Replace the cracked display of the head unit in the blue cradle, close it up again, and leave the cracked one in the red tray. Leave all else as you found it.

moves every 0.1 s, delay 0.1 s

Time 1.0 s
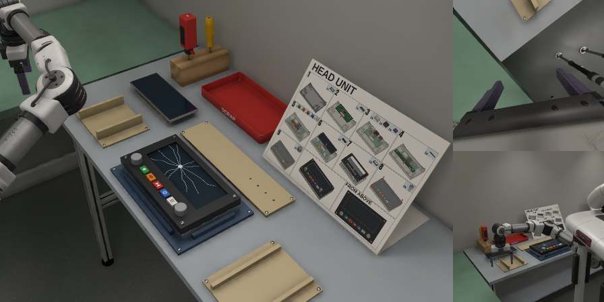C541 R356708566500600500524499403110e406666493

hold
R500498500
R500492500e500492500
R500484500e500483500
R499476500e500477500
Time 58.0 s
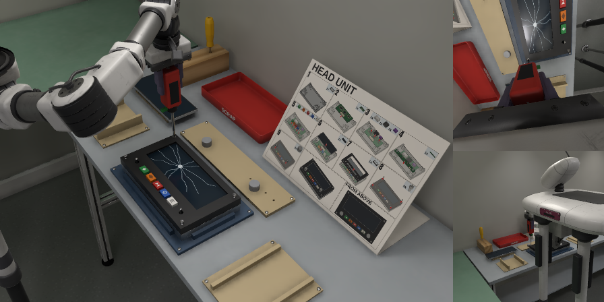C541 R463686524501600501418501442042e435637439

hold
hold
hold
R501507500
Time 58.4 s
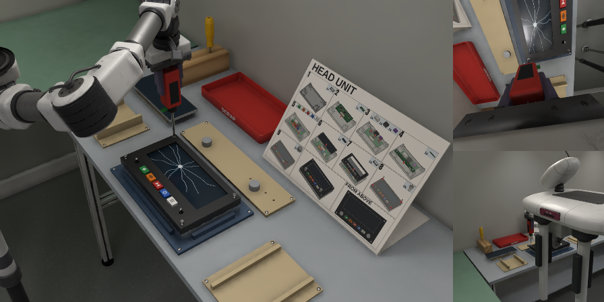C541 R463686524501600501418501442042e435637439

hold
hold
hold
R500508500
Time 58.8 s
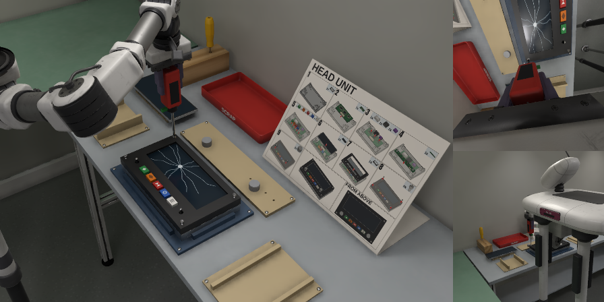C541 R463686524501600501418501442042e436637439

hold
hold
R500508500
hold
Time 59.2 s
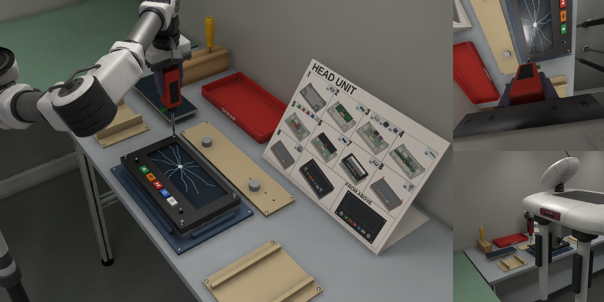C541 R463686524501600501418501442042e435637439

R501508500
R501508500
hold
R500508500
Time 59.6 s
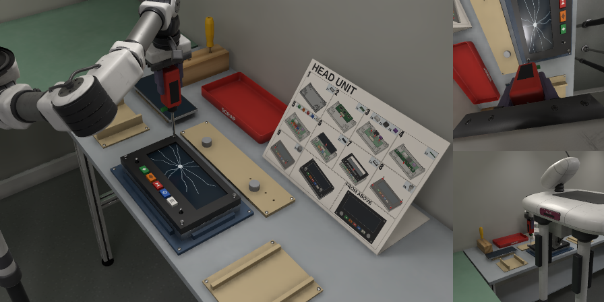C541 R463686524501600501418501442042e436637439

hold
R500508500
hold
R501508500
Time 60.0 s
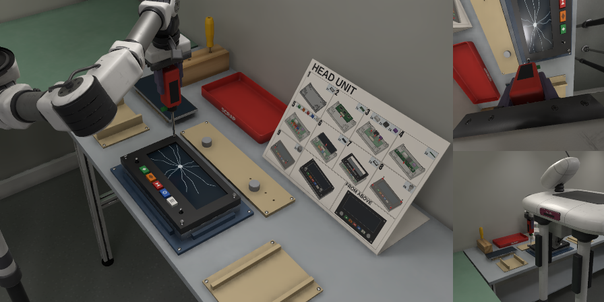C541 R463686524501600501418501442042e435637439

hold
R501508500
R500508500
hold
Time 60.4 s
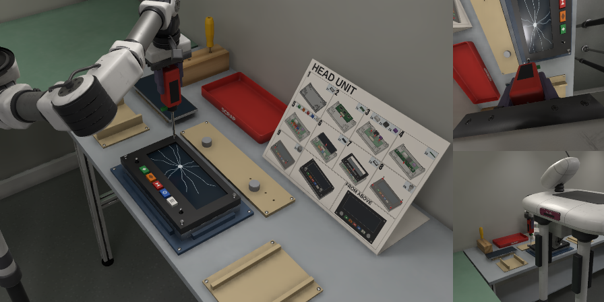C541 R463686524501600501418501442042e435637439

R500508500
hold
hold
hold
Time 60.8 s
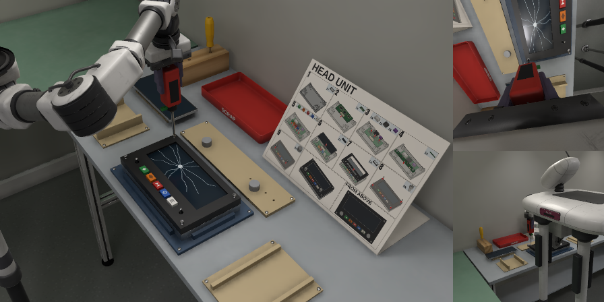C541 R463685524501600501418501442042e435637439

hold
R501508500
hold
hold
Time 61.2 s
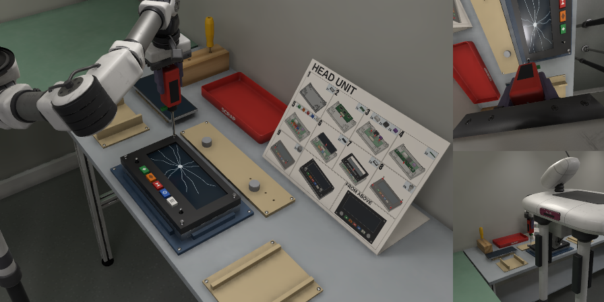C541 R463685524501600501418501442042e435637439

hold
R500499500
R500491501
R500484506500504500500
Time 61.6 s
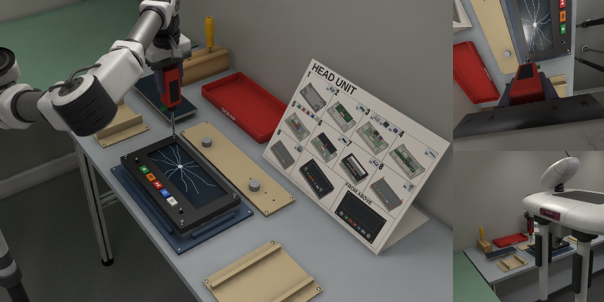C541 R464685524500600500419500442042e435636439

R500481512500509500500e507495512
R500486519500513500500e513501517
R502492524500515500500e513499521
R502497531500517500500
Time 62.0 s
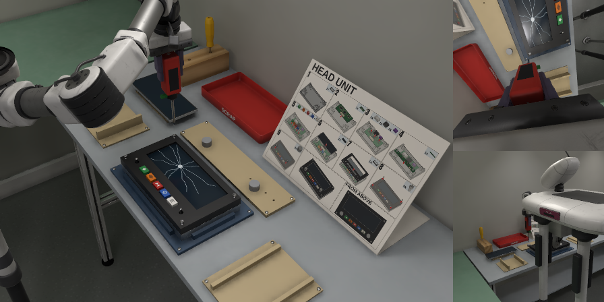C541 R464679530500600500411500454042e438635443

R501497537500518500500e515495532
R501498541501518500500e519503536
R502500541501519500500e516501537
R502500541500519500500e513499538
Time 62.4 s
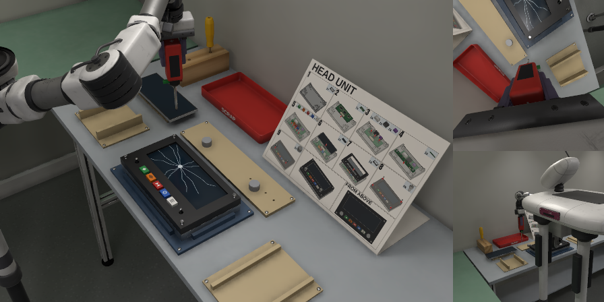C541 R465679545500600501402500478042e444634456

R501498542500518499500e514505540
R501499542500518500500e512505540
R502499542501519500500e507499540
R502499542501519500500
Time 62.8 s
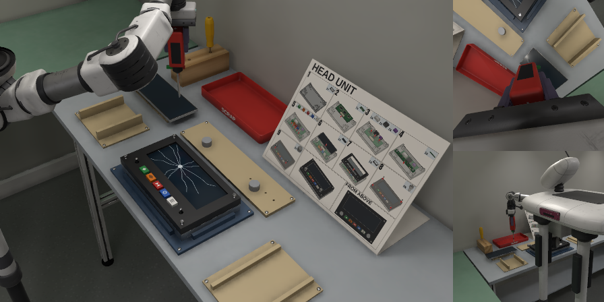C541 R466679565500600500400500509042e451635477

R501499541500518499500
R501499541500518499500
R502499542500518500500
R502498542501519500500
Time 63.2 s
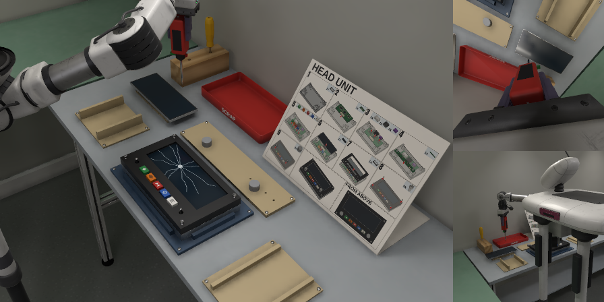C541 R467679580500600500405500531042e451633490

R501498542501519500500
R501499541501518499500
R502499541500518500500
R502499542500518500500
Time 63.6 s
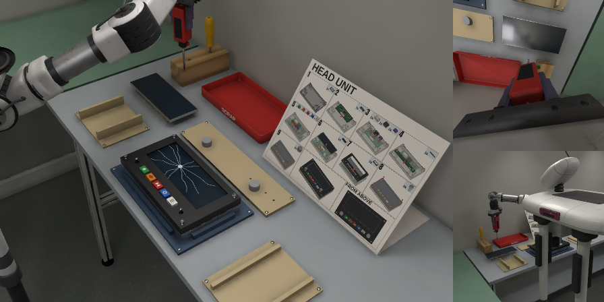C541 R468679599500600500419500558042e448634513

R502499542500518500500
R501499539501518499500
R502499535501517499500
R502501527500512500500
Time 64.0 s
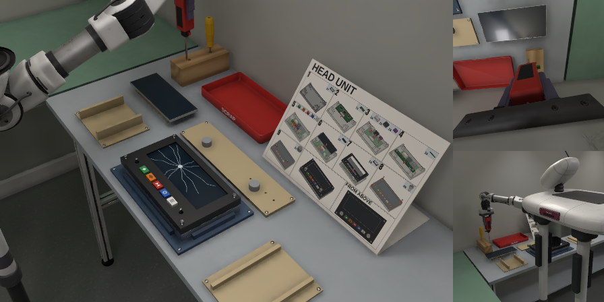C541 R468679614500600500434500575042e443636527

R501503518500508500500
R501502509
hold
hold
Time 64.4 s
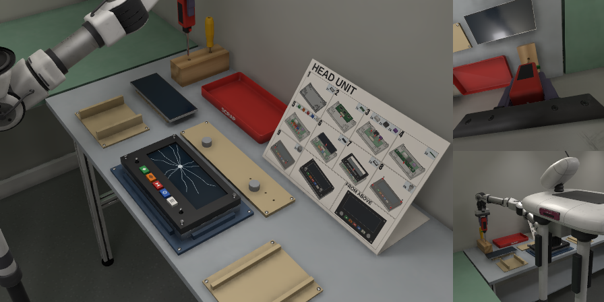C541 R469680621500600500442500582042e438638538

hold
R501503501
R501509502
R501517501
R501523500
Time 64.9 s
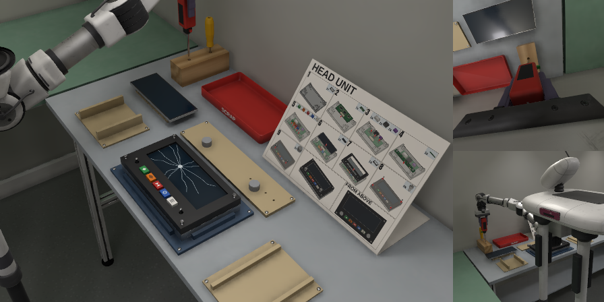C541 R469682621500600500442500581042e439640538

R501528500
R500529500
R500527500
R500522500
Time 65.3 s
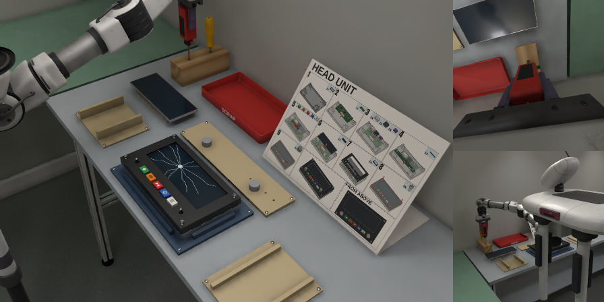C541 R469694621500600500442500581042e442645536

R500513500
hold
hold
hold
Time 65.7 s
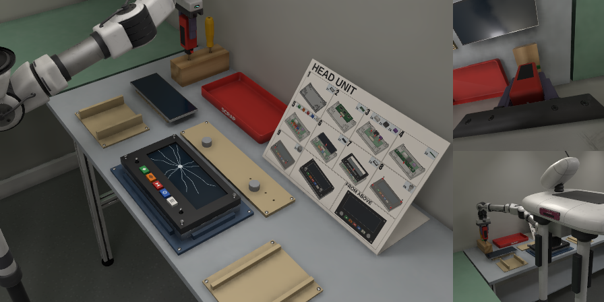C541 R470699621500600500442500581042e443647535

R500500500500500500524
hold
hold
hold
hold
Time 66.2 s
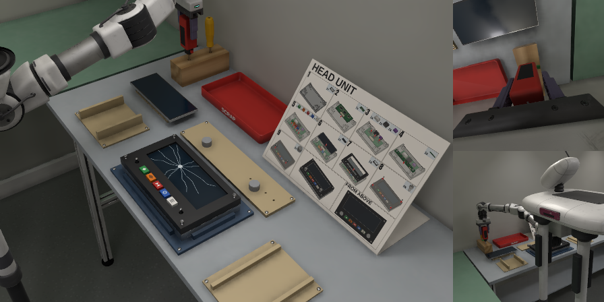C541 R470699621500600500442500581062e443647535

R500500500
hold
hold
R500487500
R500473500
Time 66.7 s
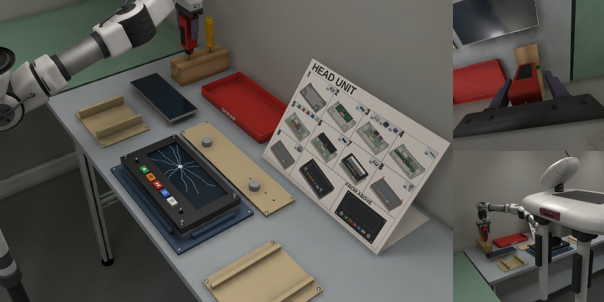C541 R470698621500600500442500581066e443646536

R499460500
R499457499
R499461493500499500500
R499470485500496500500
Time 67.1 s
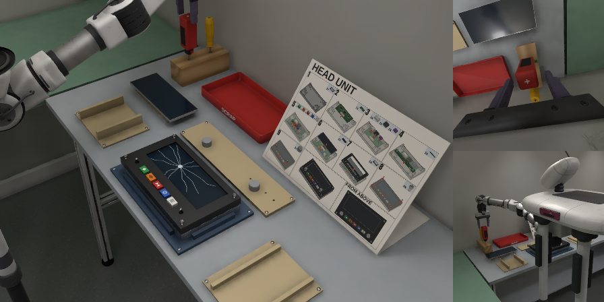C541 R469683621500600500442500581066e439641537

R499483471500492500500
R498493459500488500512
R497502451500485500500
R496506449499484500500
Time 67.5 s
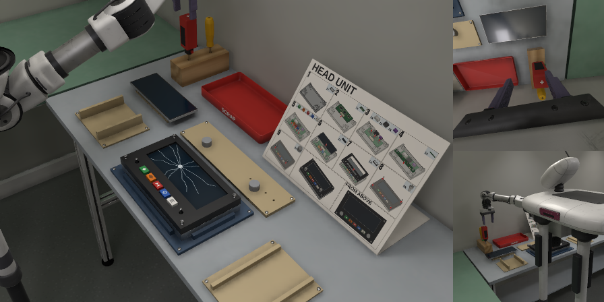C541 R468677605501600501430500571074e446634519

R496511448499483501500e518503444
R496512447499483501500e517511444
R497513446500483501500e514513444
R496512446500483500500e508510444
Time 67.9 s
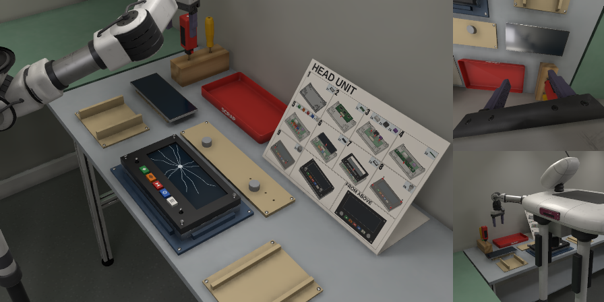C541 R466681584501600500415500552078e452636496

R496513446500483500500
R496513446499483501500
R497513446499483501500
R496513446499483501500
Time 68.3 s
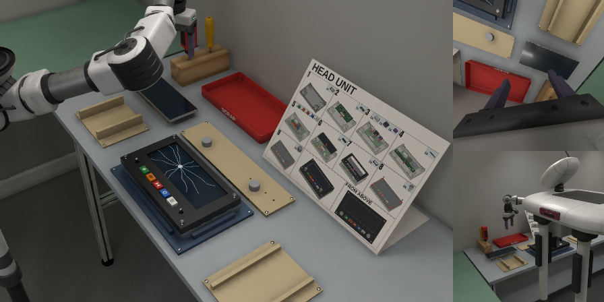C541 R465686562501600500405501530078e452640473

R496513446500483500500
R496512446500483500500e485508448
R497513446499483501500e482509449
R496513446499483501500
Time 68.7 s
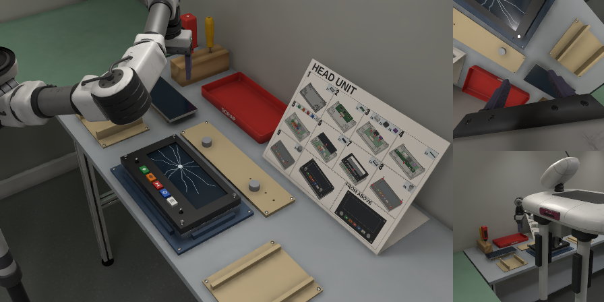C541 R463691539501600501400501506078e446644451

R496513447499483501500
R497512447500483500500
R497512447500483500500
R496512446499483500500
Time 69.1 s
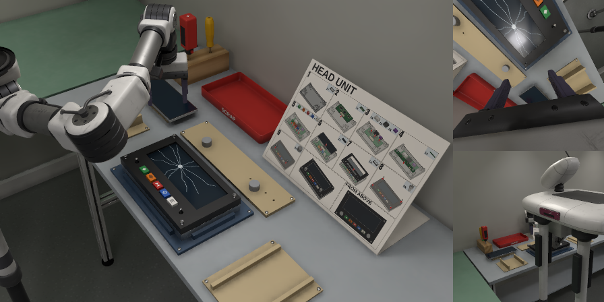C541 R461696517500600501402501481078e436652432

R496512446499483500500e463512460
R497512447499483500500e459507462
R497512447499483501500e455499465
R496514448500483501500e455503470
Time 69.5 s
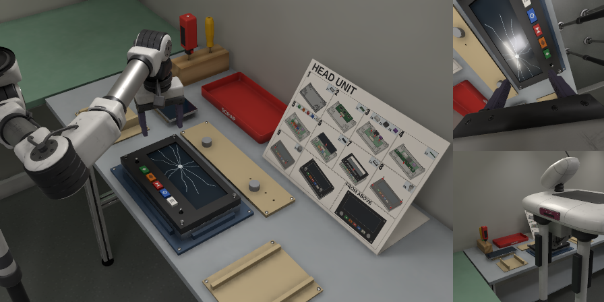C541 R459701498500600500408501461078e423656419

R496518454500485500500
R497522462500487500500
R499525475499492500500
R500524486
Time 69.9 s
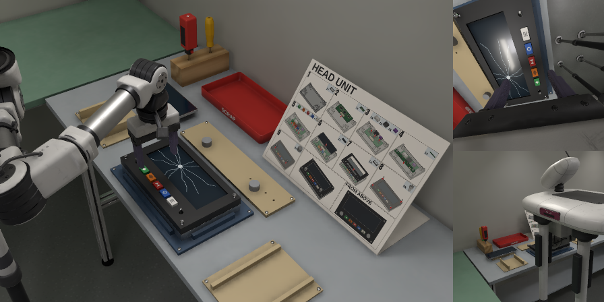C541 R457710479500600501418500442078e405663407

R500515494
R500506498500500500500
hold
hold
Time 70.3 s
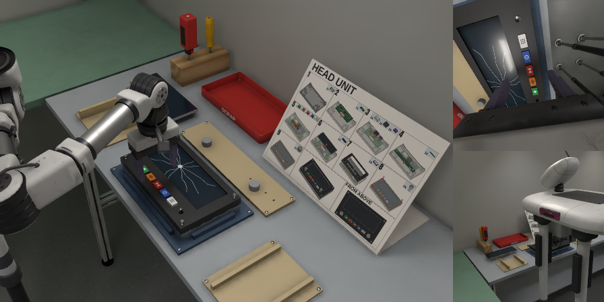C541 R457714478500600500419500442078e403665406

R500514500
R500528500
R499532500
R499526500
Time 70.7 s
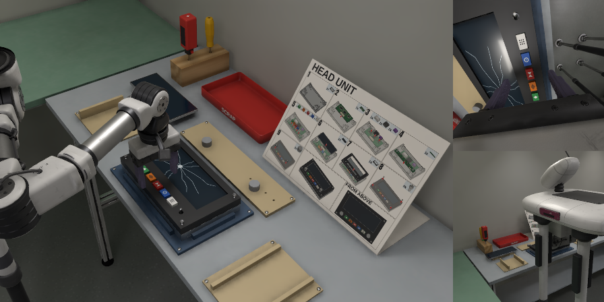C541 R457721478500600500419500442078e403668406

R500515500
hold
R500500500
R500500500500500500460
R500500500500500500460
R500500500500500500460
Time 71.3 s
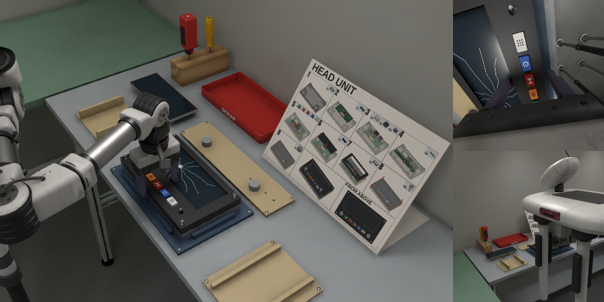C541 R457727478500600500419500442078e403671406

hold
hold
R500500500500500500460
R500500500500500500490
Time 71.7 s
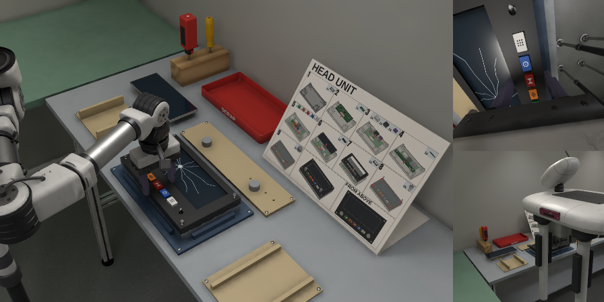C541 R457727478500600500419500442061e403671406

R500500500500500500490
R500500500500500500490
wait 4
R500496500
R500492500
R500493500
R500497500
R500498500
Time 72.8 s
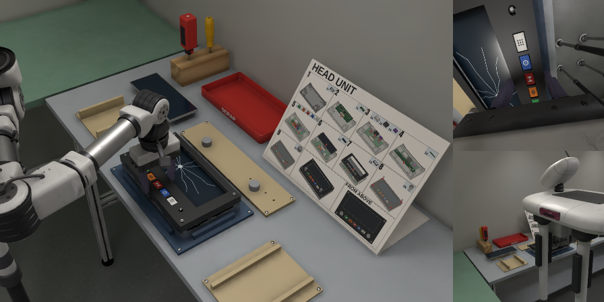C541 R457725478500600500419500442061e403670406

hold
R500498500
R500492500
R501484499
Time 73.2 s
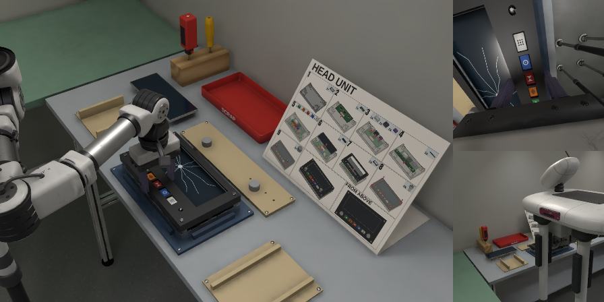C541 R457724478500600500419500442061e403670406

R503479496
R506479491
R511483485
R514488481
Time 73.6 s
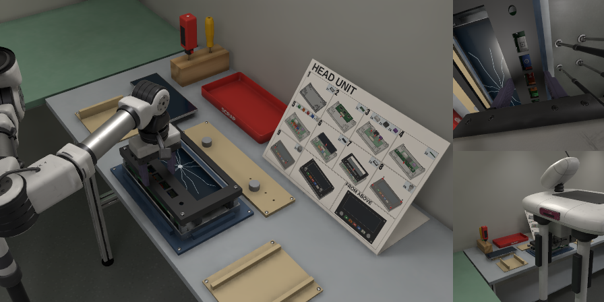C541 R458717476500600500419500442061e402666406

R515494479
R515497479
R516498479
R516499478
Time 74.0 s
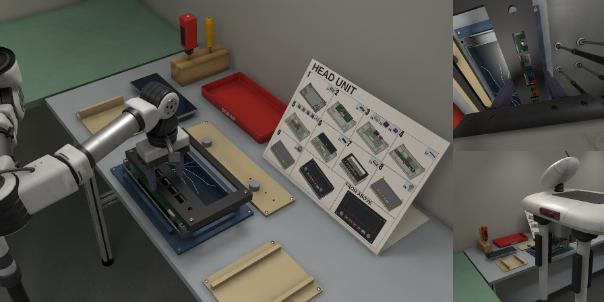C541 R464714468499600500419500442061e400665405

R516499478
R515499478
R515499478
R516500478
